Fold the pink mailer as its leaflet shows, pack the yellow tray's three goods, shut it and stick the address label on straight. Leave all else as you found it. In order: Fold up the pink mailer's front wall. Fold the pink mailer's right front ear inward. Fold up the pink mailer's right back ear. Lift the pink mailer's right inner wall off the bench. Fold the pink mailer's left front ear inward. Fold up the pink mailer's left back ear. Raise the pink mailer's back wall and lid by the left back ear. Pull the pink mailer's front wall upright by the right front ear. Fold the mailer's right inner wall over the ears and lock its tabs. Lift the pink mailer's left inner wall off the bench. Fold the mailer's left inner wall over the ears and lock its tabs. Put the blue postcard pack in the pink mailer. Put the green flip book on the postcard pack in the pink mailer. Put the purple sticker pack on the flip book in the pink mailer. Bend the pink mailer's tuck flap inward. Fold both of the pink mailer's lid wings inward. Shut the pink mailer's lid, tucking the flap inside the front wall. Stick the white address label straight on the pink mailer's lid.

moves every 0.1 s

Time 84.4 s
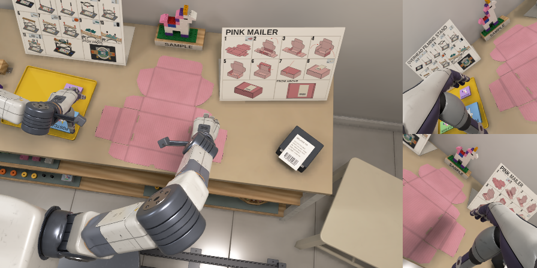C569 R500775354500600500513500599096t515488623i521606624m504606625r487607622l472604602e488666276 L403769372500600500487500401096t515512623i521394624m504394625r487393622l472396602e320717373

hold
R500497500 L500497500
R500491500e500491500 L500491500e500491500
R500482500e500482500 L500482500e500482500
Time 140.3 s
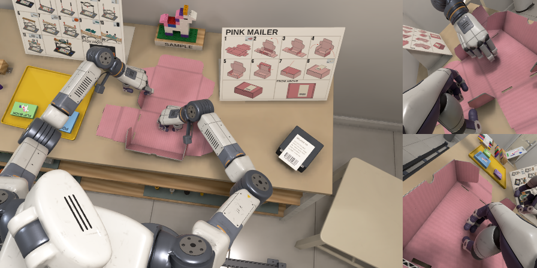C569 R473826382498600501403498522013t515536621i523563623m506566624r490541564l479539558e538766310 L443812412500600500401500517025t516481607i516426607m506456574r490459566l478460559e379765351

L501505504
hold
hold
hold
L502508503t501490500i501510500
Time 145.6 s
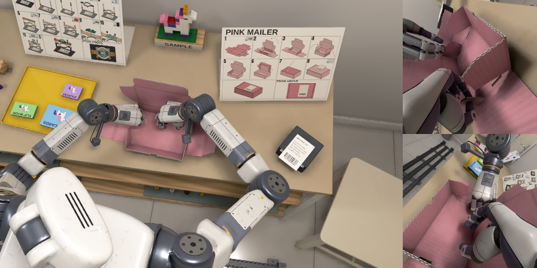C569 R476806376501600506403500524033t515523624i524571625m507570625r490540566l478539559e548759308 L440824392510589545402502518000t516464606i520450606m506454561r490458556l478459551e355783320

R515498475515500497500
R515499475516500497500
R515500476517500496500
R514500476517500496500
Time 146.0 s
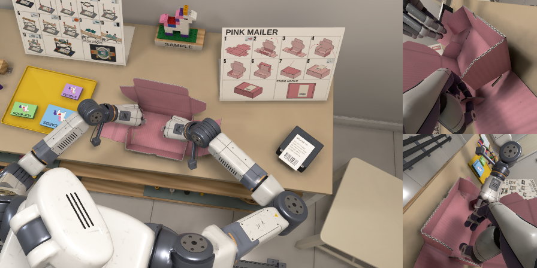C569 R482805366506595530403499524033t515523624i524571625m507570625r490540566l478539559e559758293 L441824392510589545402502518000t516464606i520450606m506454562r490458556l478459551e355783321

R515500475516500496500
R514501477515500497500
R509510486510500498500 Lt505486493i502510494r500499499
R503519495
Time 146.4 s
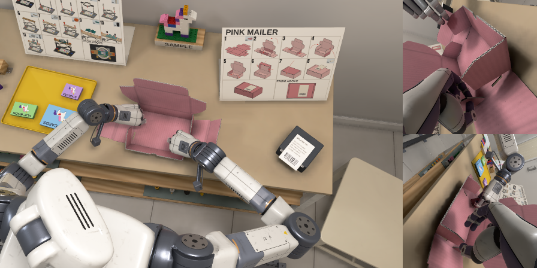C569 R487806359509588546403498524033t515523624i524571625m507570625r490540566l478539559e565757278 L441824392510589545402502518000t516464606i520450606m506454562r490458556l478458551e355783321

R500525501
R500525502
R500517501
hold
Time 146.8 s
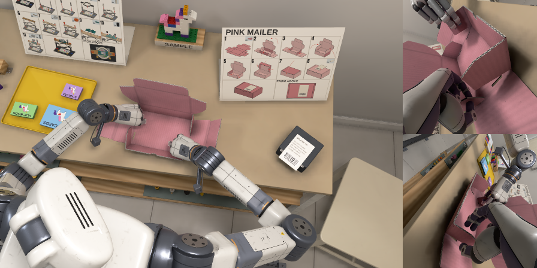C569 R487814359510588546403498524033t515523624i524571625m507570625r490540566l478539559e564760277 L441824392510589545402502518000t517464606i520450606m506454562r490457556l478458551e355783320

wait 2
R500501502
Rt500504500i500495500m500495500 Lt505484491i503512492
Lt505479488i503516489
Ri500495500m500495500 Lt506479487i504516488
Rt500503500i500495500m500495500 Lt506478487
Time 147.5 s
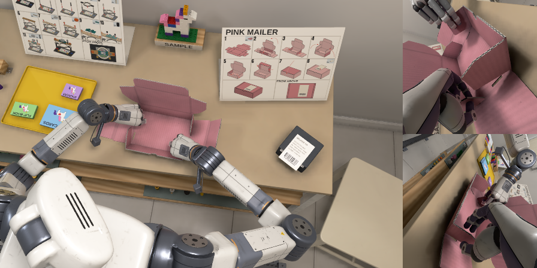C569 R487814359510588546403498524024t515526624i524566625m507566625r490540566l478539559e564760277 L441824392510589545402502518000t516464606i520450607m506454562r490457556l478458551e355783321

Ri500495500m500495500
Rt500503500i500495500m500495500
Rt500503500i500495500m500495500
Rt500503500i500495500m500495500
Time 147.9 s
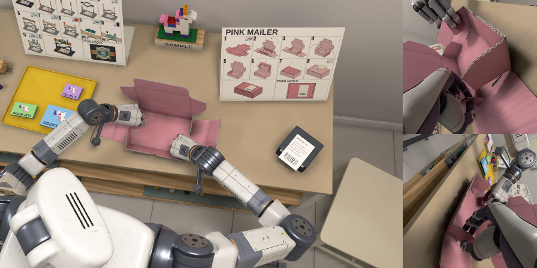C569 R487814359510588546403498524015t515529624i524560625m507560625r490540566l478539559e564760277 L441824392510589545402502518000t516464606i520450607m506454562r490457556l478458551e355783321

Rt500503500i500495500m500495500
Rt500503500i500495500m500495500
Rt500504500i500495500m500495500
Ri500495500m500495500
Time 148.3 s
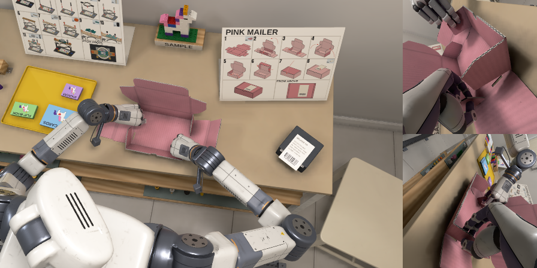C569 R487814359510588546403498524006t515533624i524554626m507553625r490540566l478539559e564760277 L441824392510589545402502518000t516464606i520450607m506454562r490457556l478458551e355783321

Rt500504501
Rt500504501
Rt500501499i500498499
Rt501514494i498492497m499492496r500500498l500500499
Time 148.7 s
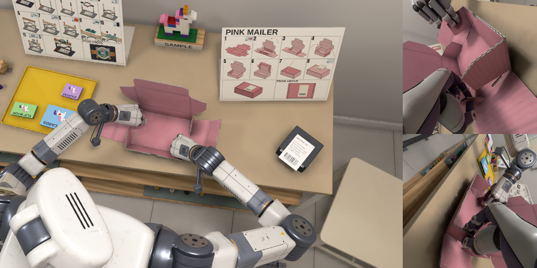C569 R487814359510588546403498524001t515535625i524551626m507551626r490540566l478539559e564760277 L441824392510589545402502518000t516464606i520450607m506454562r490457556l478458551e355783321

Rt503528486i496485493m498486491r500500497l501500497
Rt505536481i494481491m498483489
Ri493483491r500500497
Rr500500497l501500498
